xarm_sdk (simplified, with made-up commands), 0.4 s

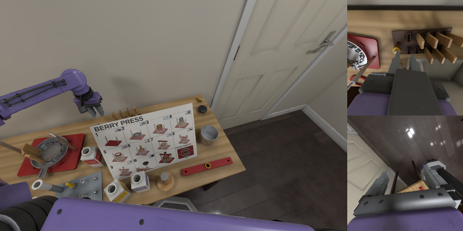R 450 -670 354, 0 0 -100, -100 6 0, 94. L 499 423 164, -2 0 -100, 21 -98 -1, 28. Base. Head 6 54. Camera 123 7 723, 58 6 -81, 10 -100 0
right.set_servo_cartesian([450.4, -669.6, 353.6, 179.9, 0.2, -93.3])
right.set_gripper_position(850)
left.set_servo_cartesian([498.6, 423.5, 164.4, -179.6, 0.9, 12.3])
left.set_gripper_position(252)
base.move(0.0, 0.0, 0.0)
head.move(5.6, 54.3)

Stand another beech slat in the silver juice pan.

right.set_servo_cartesian([450.2, -669.7, 353.5, 179.9, 0.2, -93.3])
left.set_servo_cartesian([538.3, 381.7, 138.7, -180.0, 0.4, 26.1])
